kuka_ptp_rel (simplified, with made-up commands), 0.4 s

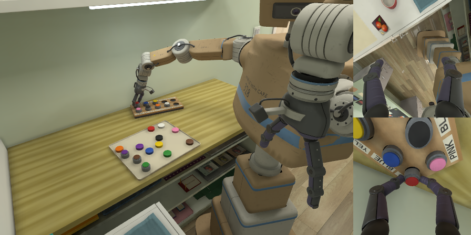R joints 87 42 -128 31 -45 21 37, 521 -615 50, 29 -18 -94, 51 86 0, 31, tips 0 -24 146, 0 24 146. L joints 11 147 23 132 -59 60 -113, 225 341 370, 0 0 -100, 0 -100 0, 126, tips 0 75 146, 0 -74 147. Torso joints 546. Base. Camera 465 595 661, -13 -84 -52, -98 17 -3

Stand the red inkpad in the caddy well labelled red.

R: PTP_REL {A1 -1.95, A2 -1.80, A3 -1.10, A4 -3.75, A5 1.37, A6 2.46, A7 0.53}
R: GRIP(16.6)
R: SET_thumb({thumb_x 0.0, thumb_y -12.0, thumb_z 4.7})
R: SET_index({index_x 0.0, index_y 18.1, index_z 8.1})
